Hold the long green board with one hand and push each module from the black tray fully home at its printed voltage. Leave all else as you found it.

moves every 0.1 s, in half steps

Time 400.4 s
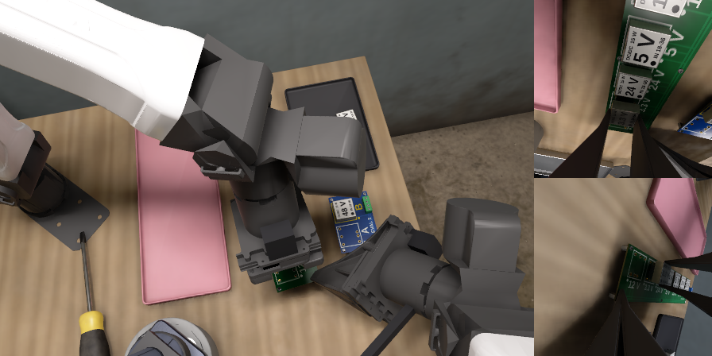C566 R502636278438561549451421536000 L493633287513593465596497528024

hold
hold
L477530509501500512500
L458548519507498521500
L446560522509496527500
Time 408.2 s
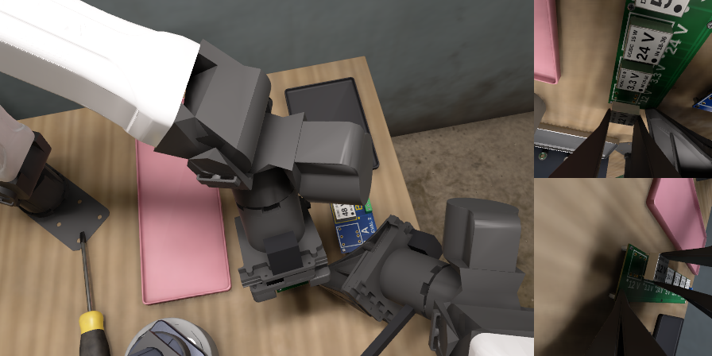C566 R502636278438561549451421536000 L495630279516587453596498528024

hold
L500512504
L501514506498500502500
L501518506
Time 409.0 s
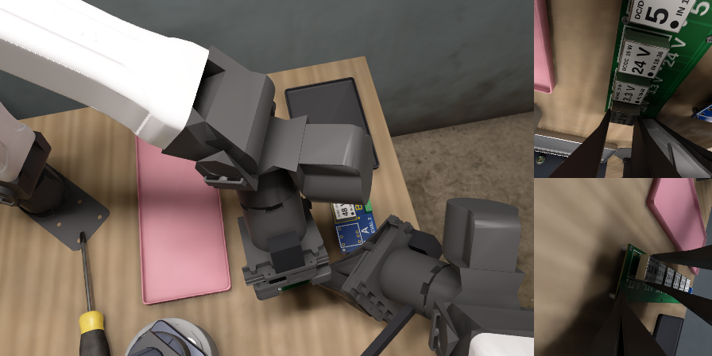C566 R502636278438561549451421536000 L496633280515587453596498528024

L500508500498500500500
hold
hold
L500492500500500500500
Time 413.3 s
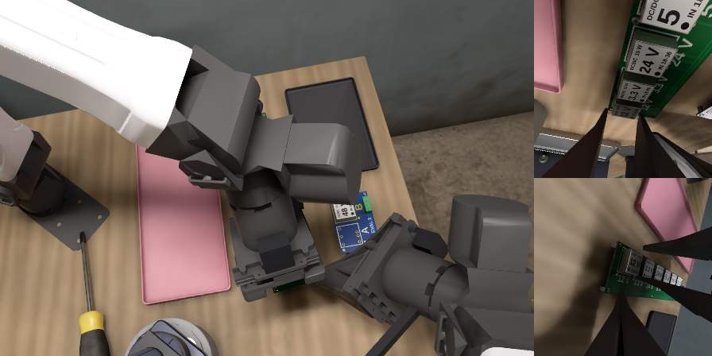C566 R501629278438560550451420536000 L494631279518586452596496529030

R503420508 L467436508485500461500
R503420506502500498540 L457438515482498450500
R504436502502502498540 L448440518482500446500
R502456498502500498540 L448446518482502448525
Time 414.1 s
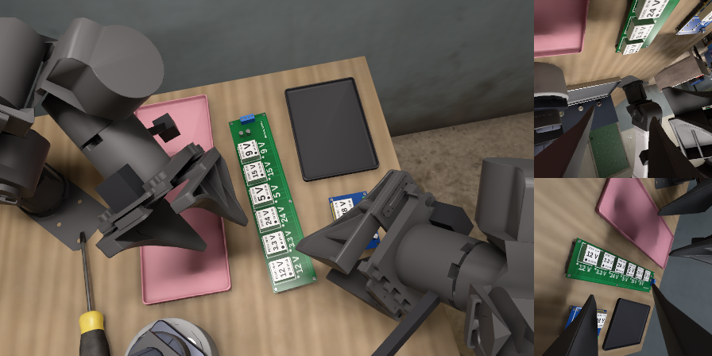C566 R502613278438561550451420536055 L480612284558555440581453534055

hold
hold
L498500498
hold
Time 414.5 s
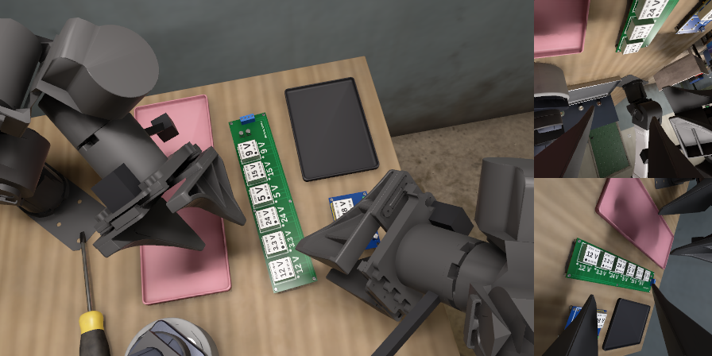C566 R502613278438561550451420536055 L480612284558555439581452534055

hold
hold
hold
hold
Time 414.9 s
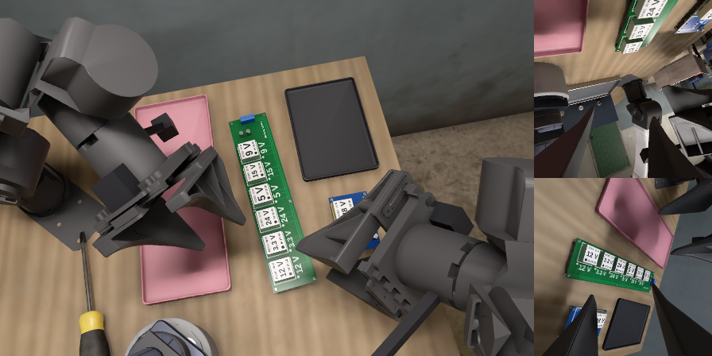C566 R502613278438561550451420536055 L480611284558555439581452534055

done
